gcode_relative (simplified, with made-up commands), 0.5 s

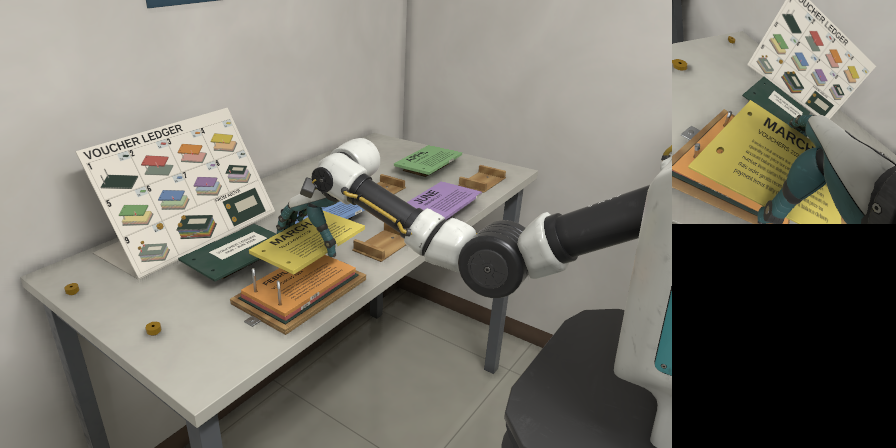R 699 -140 110, 3 4 -100, 100 0 3, 96, tips 15 -21 118, 22 115 119, 4 114 122, -12 114 118, -28 106 101. Base. Camera -1 562 651, 59 -67 -45, -76 -65 -2

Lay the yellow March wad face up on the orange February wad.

G91 G1 X1.6 Y24.9 Z-15.5 A1.5 B-0.4 C-0.1 S96.0
M100 (thumb) -0.6 -6.8 -1.2
M100 (index) 0.8 3.7 -1.5
M100 (middle) 0.4 2.4 -0.8
